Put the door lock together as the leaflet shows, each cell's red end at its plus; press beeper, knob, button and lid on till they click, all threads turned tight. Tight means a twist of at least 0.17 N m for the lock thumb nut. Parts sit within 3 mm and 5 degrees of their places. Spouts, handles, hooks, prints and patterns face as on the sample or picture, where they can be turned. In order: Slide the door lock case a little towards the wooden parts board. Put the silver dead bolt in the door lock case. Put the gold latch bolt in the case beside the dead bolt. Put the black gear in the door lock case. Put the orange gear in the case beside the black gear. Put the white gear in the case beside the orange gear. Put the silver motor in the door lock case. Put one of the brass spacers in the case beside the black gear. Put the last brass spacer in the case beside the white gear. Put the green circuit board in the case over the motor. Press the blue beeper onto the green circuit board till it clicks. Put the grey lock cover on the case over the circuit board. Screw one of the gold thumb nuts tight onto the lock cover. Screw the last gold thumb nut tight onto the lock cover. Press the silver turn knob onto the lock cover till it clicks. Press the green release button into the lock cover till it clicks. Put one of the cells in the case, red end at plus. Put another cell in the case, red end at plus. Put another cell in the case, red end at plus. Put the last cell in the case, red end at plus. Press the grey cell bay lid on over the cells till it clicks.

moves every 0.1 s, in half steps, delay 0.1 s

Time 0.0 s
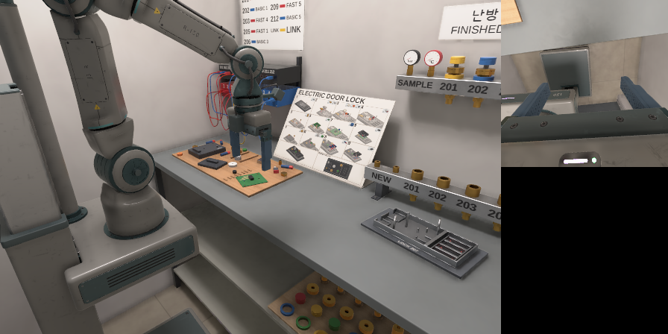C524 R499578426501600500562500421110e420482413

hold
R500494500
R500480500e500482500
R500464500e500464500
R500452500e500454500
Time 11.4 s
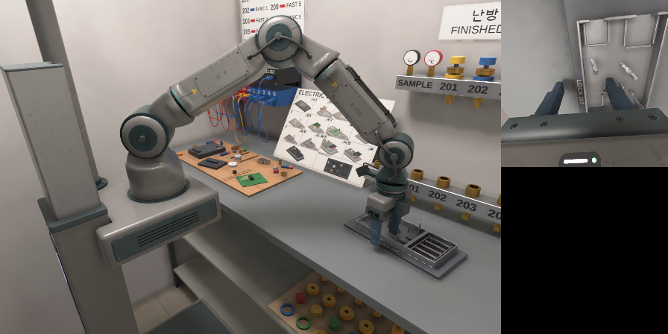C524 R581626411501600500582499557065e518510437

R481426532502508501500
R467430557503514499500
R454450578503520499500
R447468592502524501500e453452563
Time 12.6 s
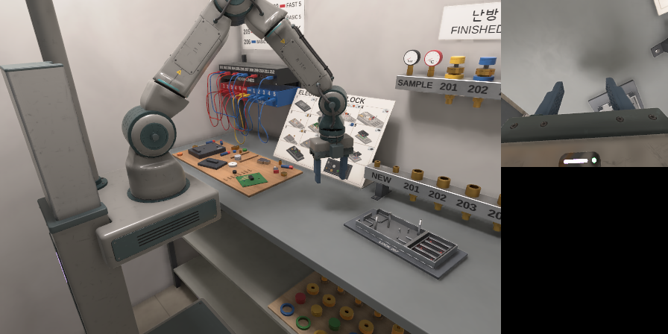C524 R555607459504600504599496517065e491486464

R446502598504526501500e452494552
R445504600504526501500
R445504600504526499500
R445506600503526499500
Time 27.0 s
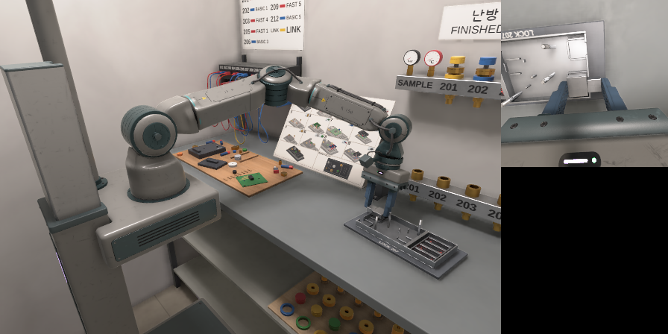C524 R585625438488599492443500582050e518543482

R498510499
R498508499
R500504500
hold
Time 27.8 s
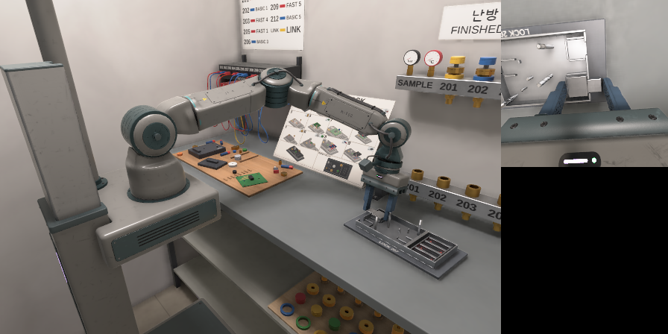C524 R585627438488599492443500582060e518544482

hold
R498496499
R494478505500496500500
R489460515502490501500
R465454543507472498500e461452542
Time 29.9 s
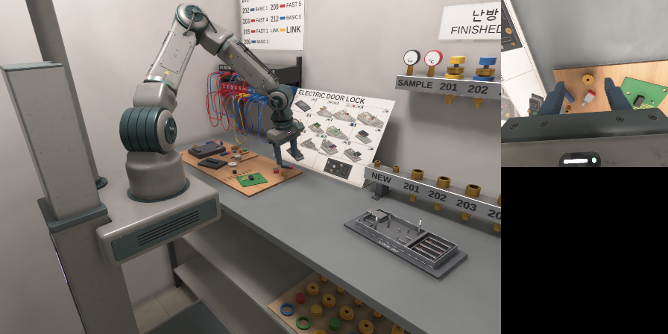C524 R526612513513598515429519432060e452497507

R429500591499442483500e437484495
R431500591499442483500e443486494
R431502591498444480500e445490495
R431502591498444480500e446494498
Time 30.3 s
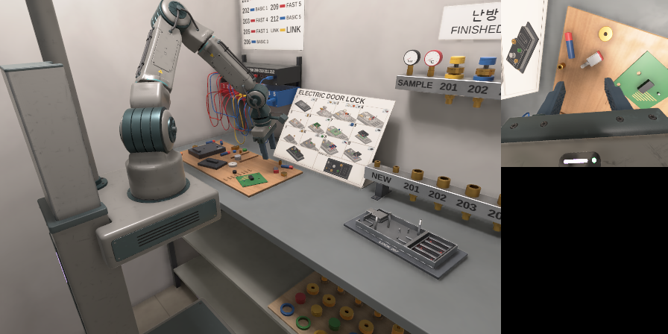C524 R511613533518596520466525409060e439494506

R429504591497444478500e448500500
R431504591497444478500e449506503
R433504592495444477500e449512507
R433506592495444477500e448520511
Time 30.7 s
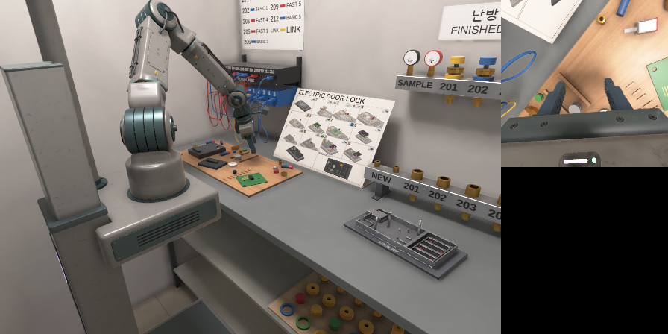C524 R498613550524594525504525403060e431495506

R432508594493444477500e447526515
R432510596493446475500e446534517
R434512596491446474500e443542520
R439518594491448474500e445552522
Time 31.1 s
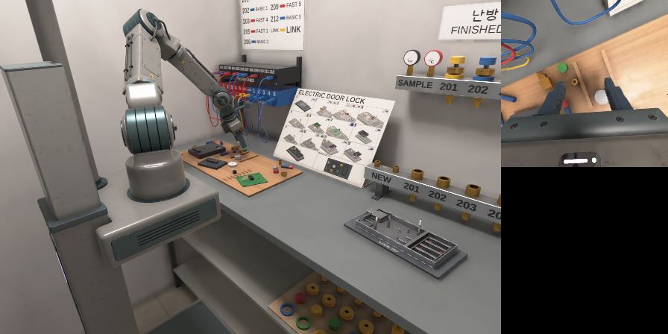C524 R482616572530590531550513415060e416503511

R447522588493454475500
R464526566495468482500
R482522543497480491500
R496514520
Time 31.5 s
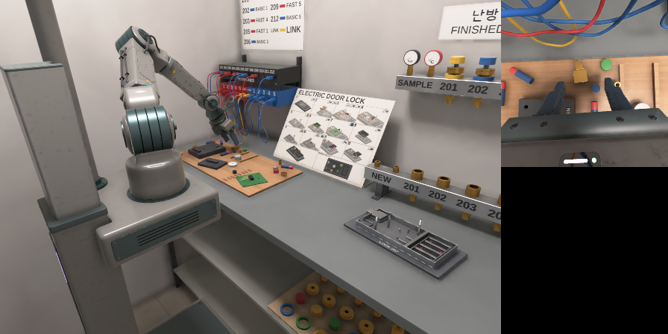C524 R474620586533588535570501429060e409512514

R500504506501498498500
R500500500
R501500498500500500500
R504502499499500502475
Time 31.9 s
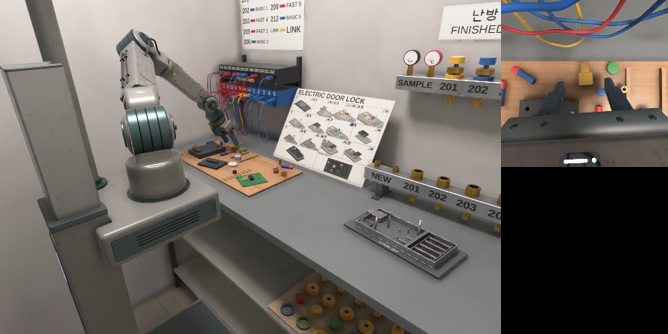C524 R473621588534587535572500431060e409514516

R508516507
R513532512500502500500
R513534512
R510524509
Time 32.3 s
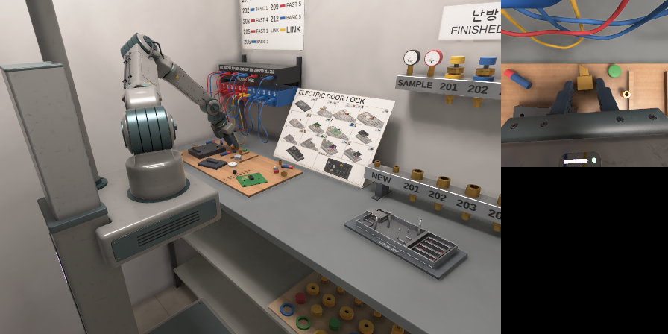C524 R476627590534588535571500430035e412518519

R505512504
hold
hold
hold
R500498500500500500484
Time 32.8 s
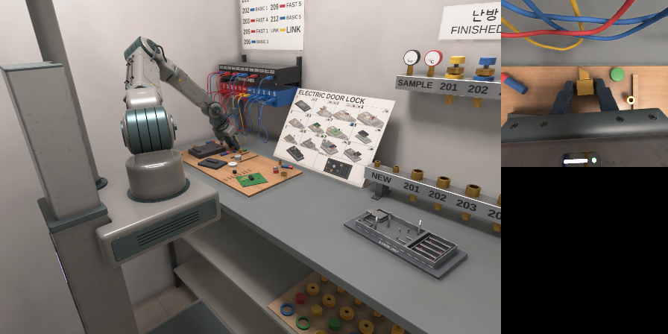C524 R476628590534588535571500430035e413519519

hold
hold
hold
R501496498500500500494
R492480491
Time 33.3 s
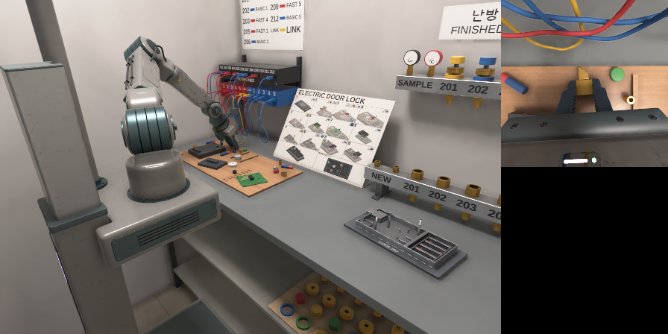C524 R476628590534588535572500430024e412519519

R487460481500498500500
R486440460500494500500
R495432437500490500500
R513444420497482501500
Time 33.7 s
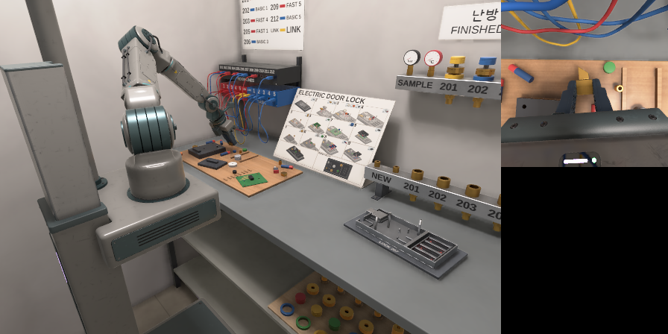C524 R474617582532587536574500433024e413506512

R531466415497478503500
R537484424497478503500e628420448
R534492433497480501500
R530496440498480499500
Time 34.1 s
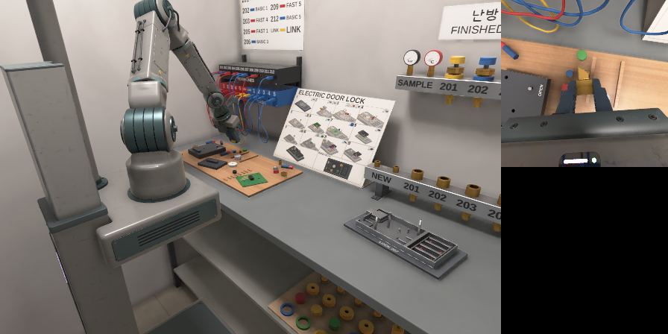C524 R480612566526588539583500445024e438488500

R533498443500480500500e630470443
R536500446499482502500e609482447
R535506444499480502500e604490445
R543510436500478500500e608498438
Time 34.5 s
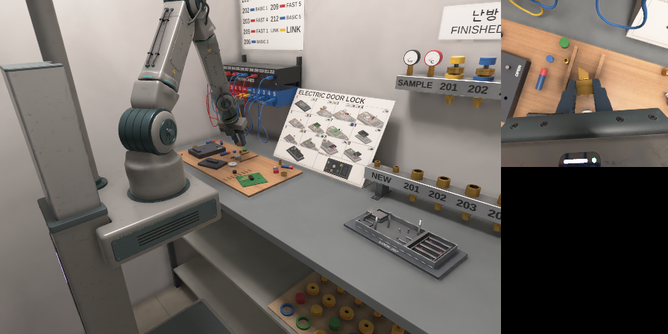C524 R488612555520589542590500457024e463484488

R549516432502474501500e614506431
R553520433502474501500e615516428
R552532443502476501500
R551546453503478499500
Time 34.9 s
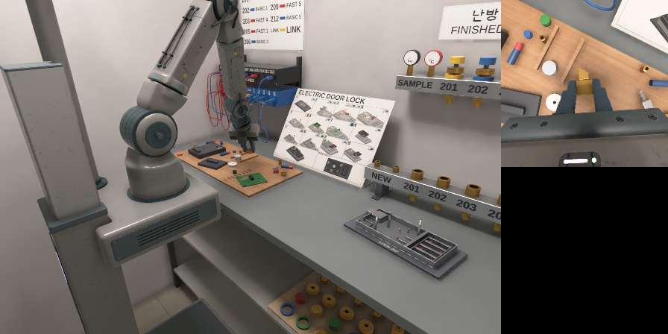C524 R497616542514588545596500472024e480485477

R541552471503482499500
R525544493502490501500
R511530506
hold
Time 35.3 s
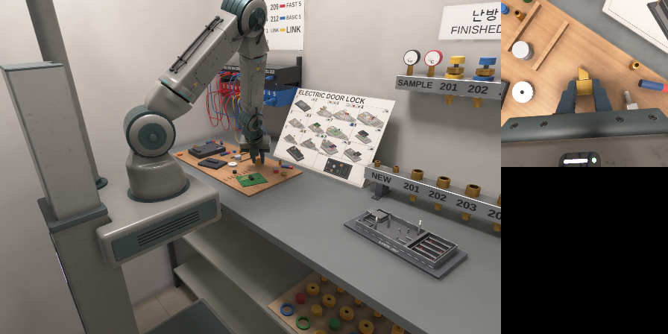C524 R504625538509587548598500482024e498494470

hold
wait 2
R500500500
R503504499
R504508499
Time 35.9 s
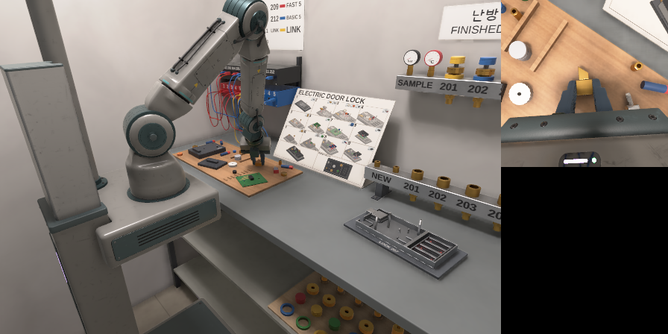C524 R504626538509587548598500482024e499496471

R504508499498500499500
hold
hold
R501500498
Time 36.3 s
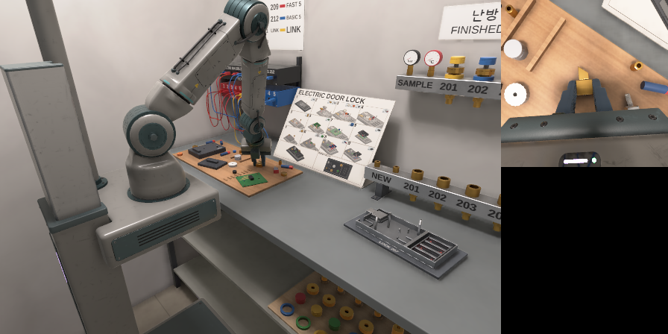C524 R505628538509588547598499482024e499497472

hold
hold
R500500500500500500534
hold
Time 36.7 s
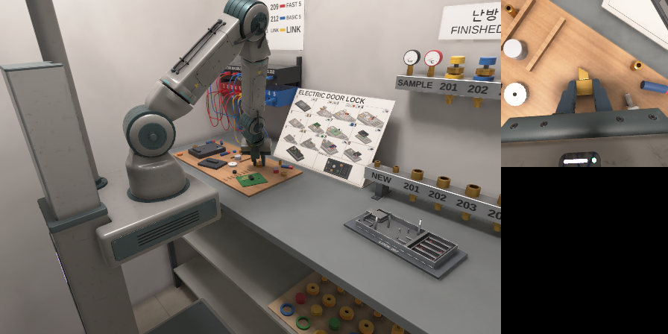C524 R505628538509588547598499482024e499497472

hold
hold
hold
R498488493500502500500
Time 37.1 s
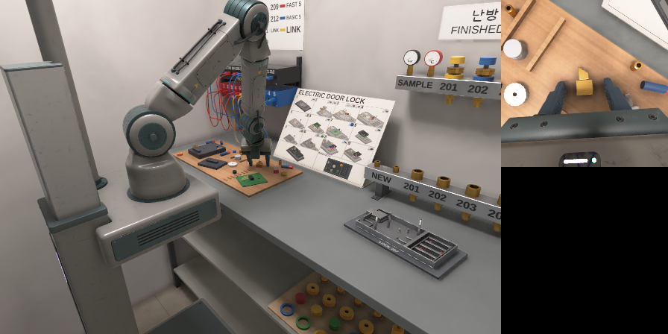C524 R505628538509588547598499482058e499497472

R497472484499506504500
R496472486494518511500
R499482496492534518500
R499492504488544524500
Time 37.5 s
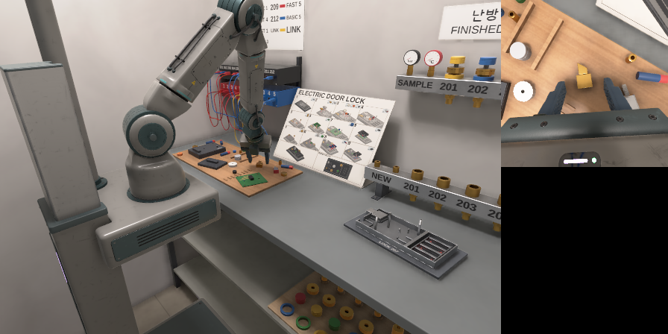C524 R504623536508590543595506469058e494492471

R499496504486548523500
R499496504487548521500
R498496506487548521500
R501498504488550519500
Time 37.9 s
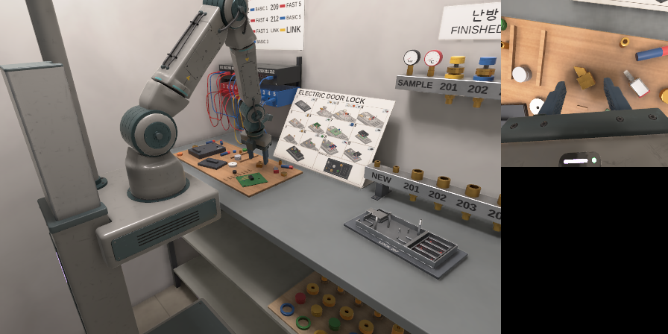C524 R504622537506595532577516438058e483489480

R501498504486550517500
R498498506485550514500
R498498506485550514500
R500498506486550512500
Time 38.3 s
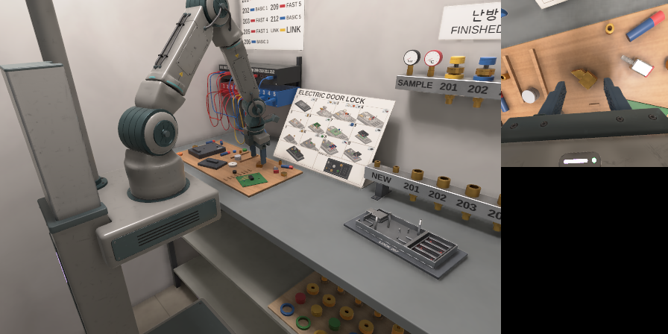C524 R504622538504598521547516413058e470490492

R503498505486552512500
R500500506484552510500
R498500506485552508500
R498500506486548506500
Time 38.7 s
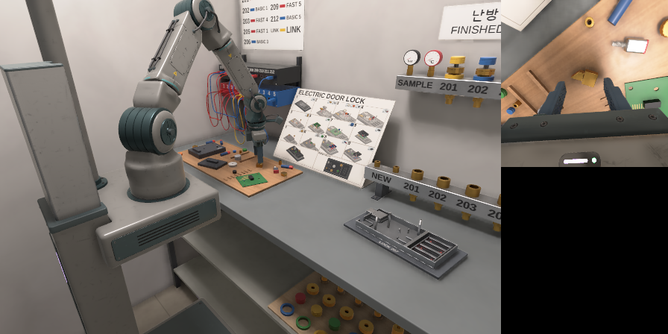C524 R504622539502599510515510402058e462493499

R501500504486546504500
R501502503489536503500
R499504502493524502500
R500504500
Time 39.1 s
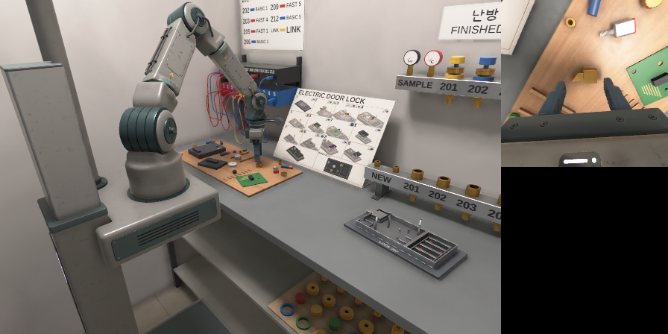C524 R503622540500600501484501401058e454498507

hold
R500500500500500500500
R500500500
hold
R502514501
R504528499
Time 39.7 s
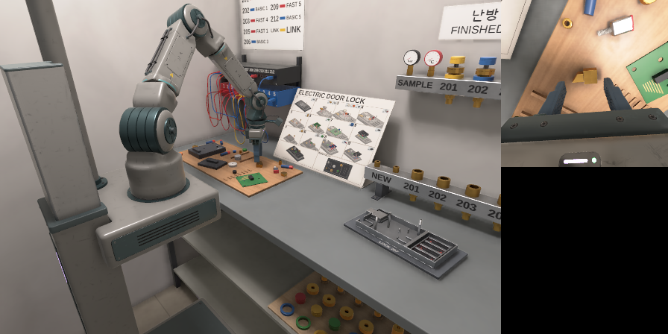C524 R503623540500600501483501401058e454499508

R504530499
R503522499
R498512499
hold
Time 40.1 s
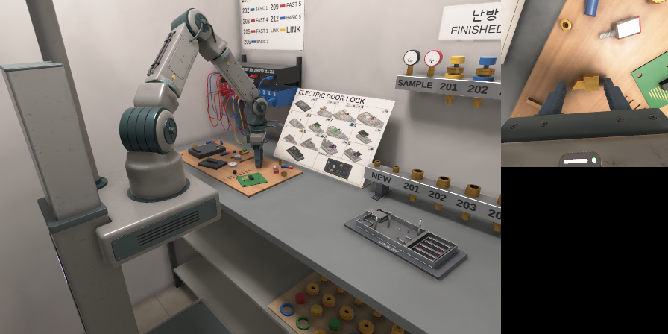C524 R504628540500600500483500401058e456502510

R500500500
hold
R500500500500500500481
hold
hold
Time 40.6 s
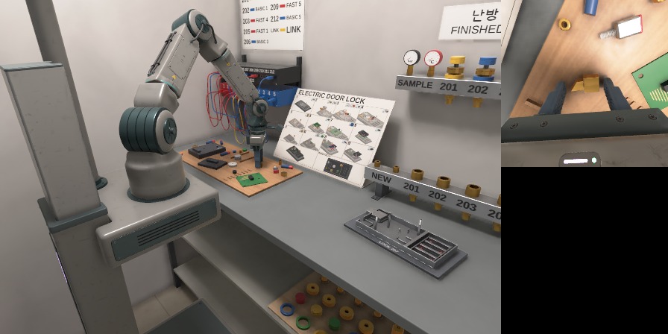C524 R504628540500600500483501401043e456502510

hold
R501498498
R504486493500500500495
R511468487500498500500e492482487
R525458462500492500500
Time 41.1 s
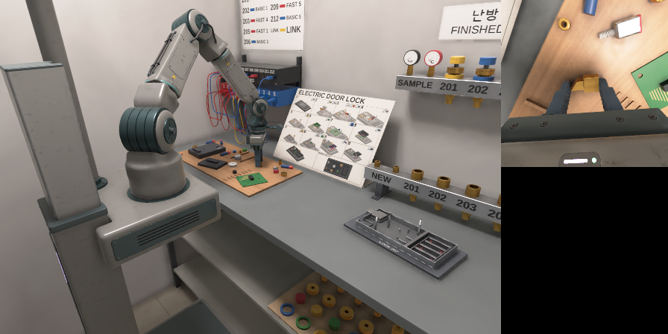C524 R504627540500600500483500401043e456500508

R540458433500486500500
R555464413500484500500
R559472408499482502500
R559480408499480502500
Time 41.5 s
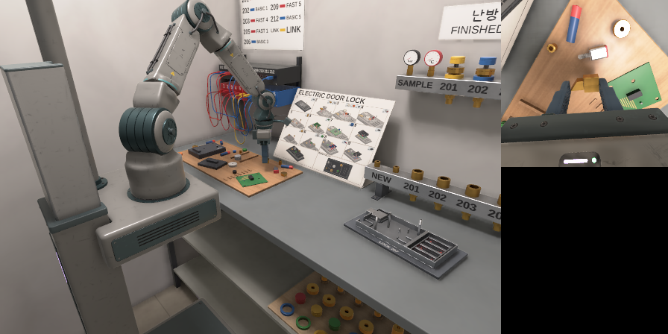C524 R513619525500600501493501400043e463492499

R559484408500480500500
R559486406498482499500
R559488408498482499500
R559490408500482500500
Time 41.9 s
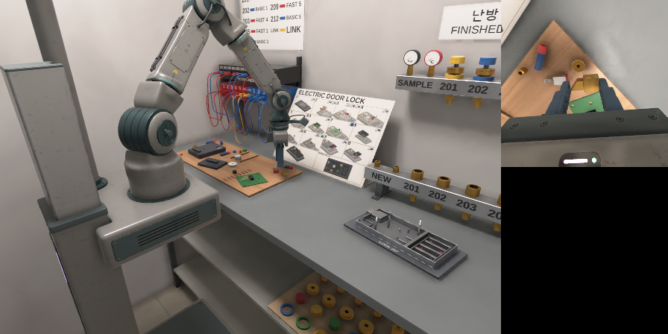C524 R526615505500600500507500400043e473489488

R559492408500480500500e546494456
R559494406500480500500e547498458
R559496408500482500500
R561498406500482500500
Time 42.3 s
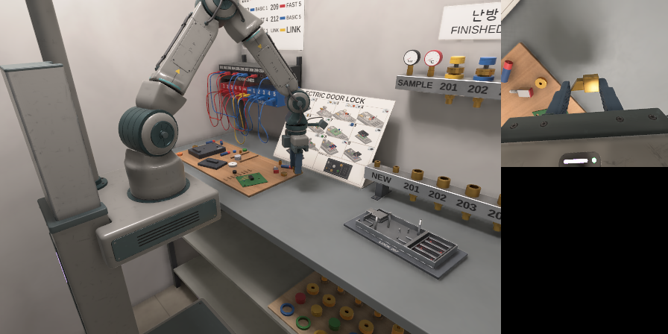C524 R537614488500600500520500402043e481488481

R561498406500482500500
R561500408499480497500
R559500408499480497500
R559502408500482500500
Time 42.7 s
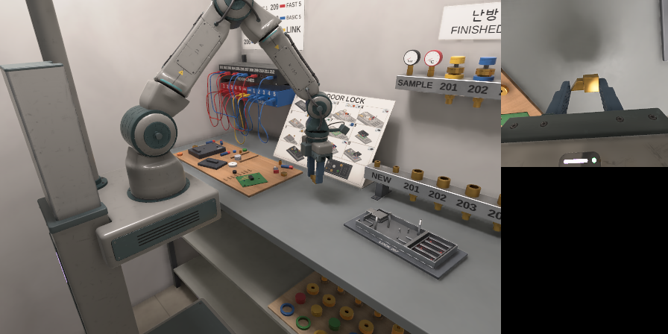C524 R551614466501600500535500406043e494490467

R559506408500482500500
R559510406500482500500
R559510408500480500500e547530450
R558516411501482498500e547536452
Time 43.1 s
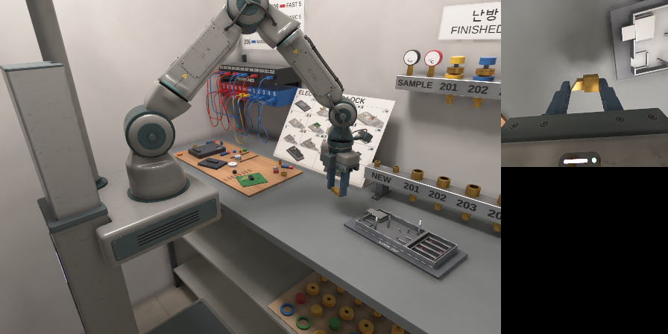C524 R563615446500600500547500412043e504495456

R553522418501484498500
R538526441500488500500
R521526467
R507518490499498497500
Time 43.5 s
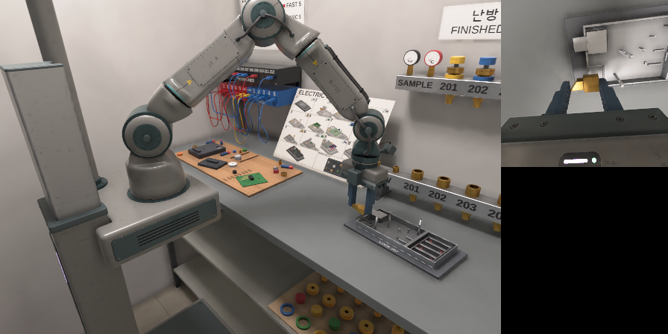C524 R573619431500600501556501417043e510501449

hold
hold
hold
hold
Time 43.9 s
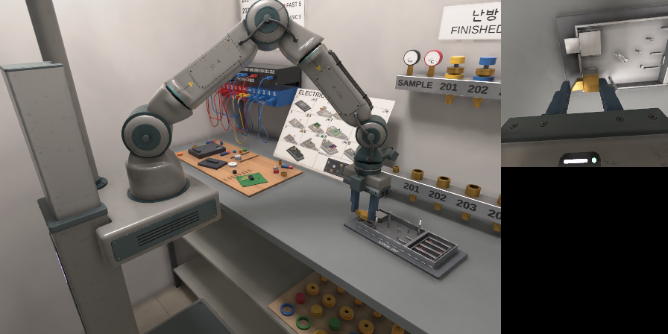C524 R574622430501600500557499418043e512502448

R500500500500498500500
R500502500
R500506500502498501500
R500510500
R500512500
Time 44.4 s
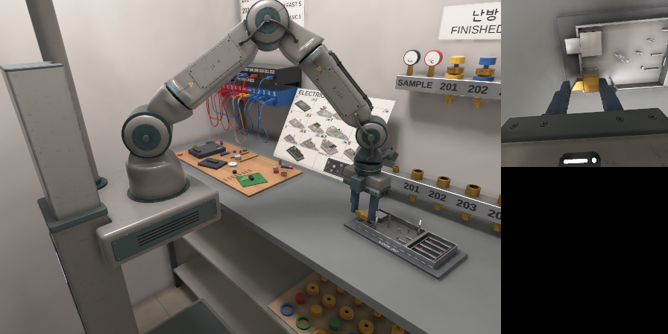C524 R574623430501600501558500418043e512503447

R499512502
R499510502
R500510500
R500510500
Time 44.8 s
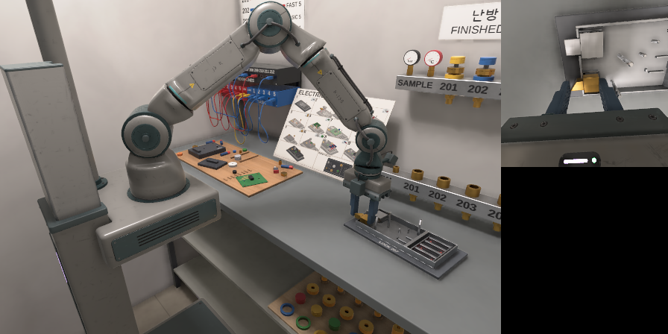C524 R574625430501600501558500418043e513504447

R500510500
R500506500
hold
hold
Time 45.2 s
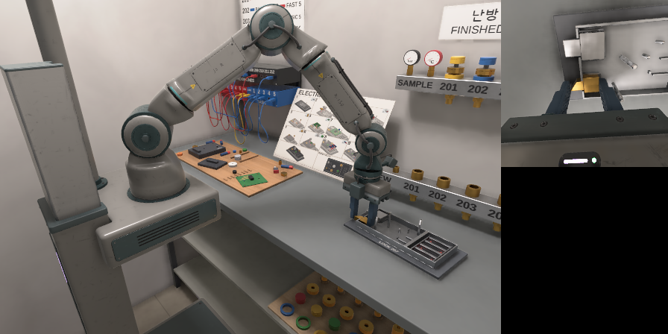C524 R574627430501600501558500418043e514505447

R500500500500500500510
R500500500500500500508
hold
hold
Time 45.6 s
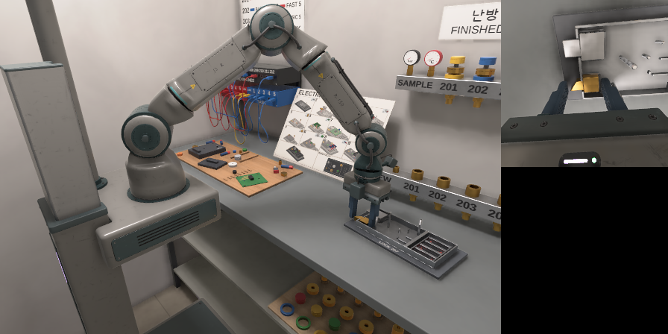C524 R574627430501600501558500418051e514505447

R497490501
R494470505
R478456522
R451456549
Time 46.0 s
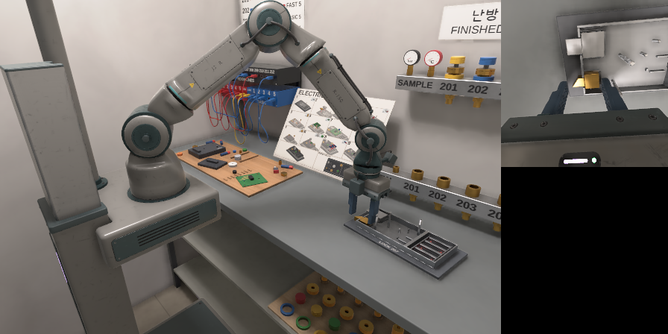C524 R572622432501600501558500418051e511501448

R429462570
R421472576
R421480578
R421486578
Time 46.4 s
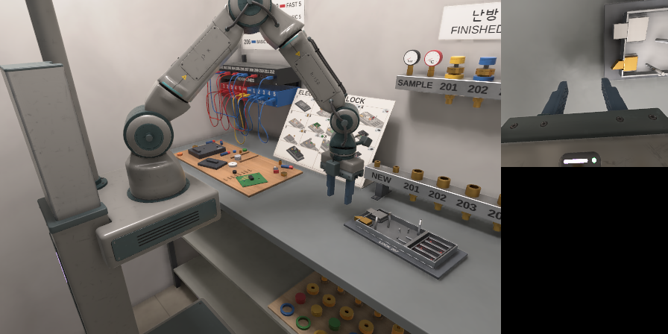C524 R556616448501600501558500418051e499490456

R421488578500502500500
R419490577
R418492579e442476543
R420494579499500502500
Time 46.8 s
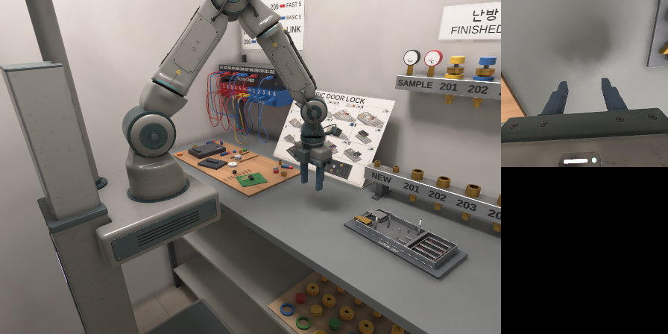C524 R540614464501600501557500418051e487483464

R420496579
R421498578
R421498578
R421500578
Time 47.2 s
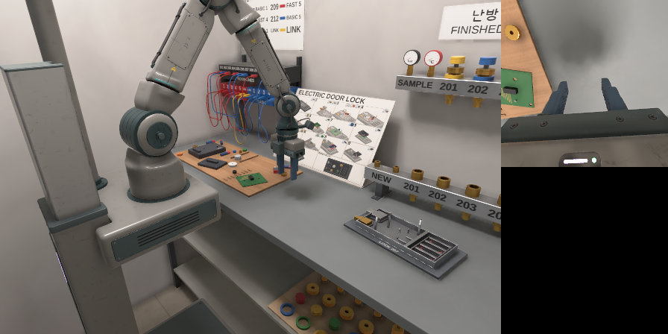C524 R523613481501600501557500418051e476480472

R421502578
R421504578500502500500
R420506579
R420506579
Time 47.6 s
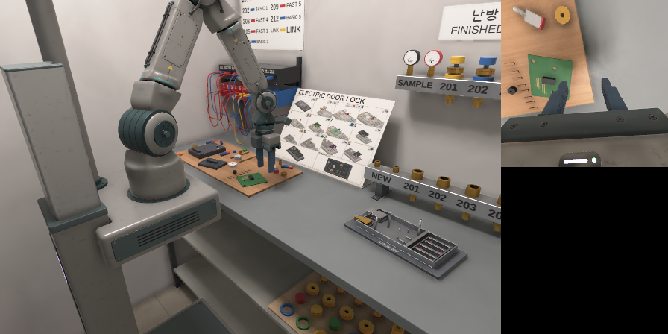C524 R506614498501600500556500417051e465479479

R421510578
R421512576
R423518576
R428522574e454520546
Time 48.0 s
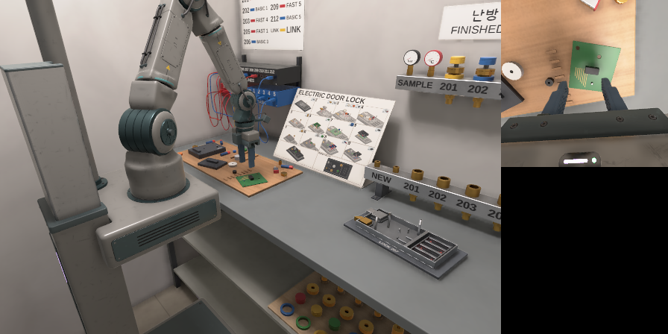C524 R489616514501600500556500417051e455481487

R441528559
R463528537
R482522517
hold
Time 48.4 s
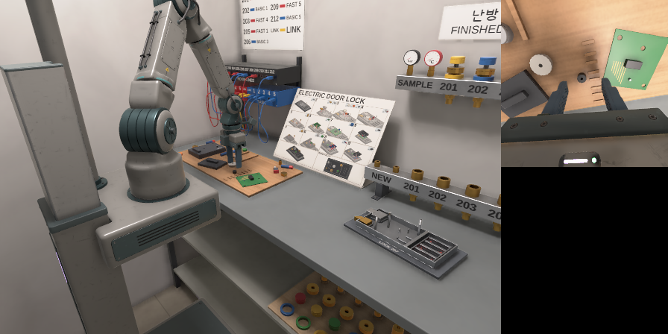C524 R480622523501600500556500417051e450485494

hold
R500500500
hold
R500510500500500500478
